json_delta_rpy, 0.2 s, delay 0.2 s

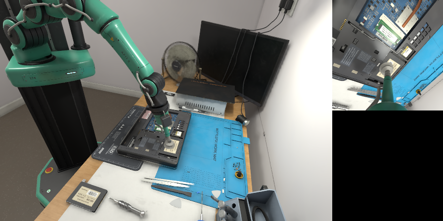R 511 395 24, 20 19 -96, 1 98 20, 40. Camera 932 136 548, -72 39 -57, 46 89 3

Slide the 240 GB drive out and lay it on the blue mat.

{"arm": {"position": {"x": -1.1, "y": -0.4, "z": 1.2}, "grip": 0.00}}
